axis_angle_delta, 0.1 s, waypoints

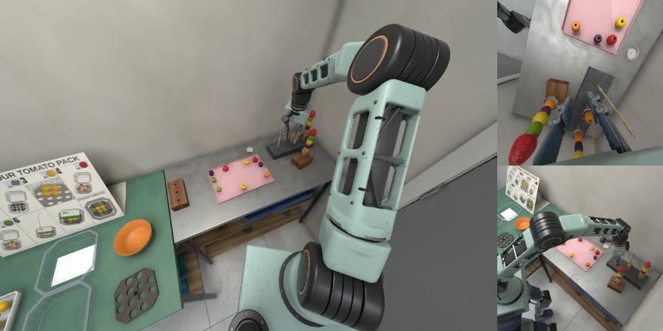R 620 24 157, 8 -3 -100, 37 93 0, 34. Camera -6 145 716, 60 8 -79, 14 -99 0

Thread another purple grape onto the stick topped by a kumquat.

position: -0.6 0.6 -0.3; rotation: 0.03 -0.02 -1.00 2.8
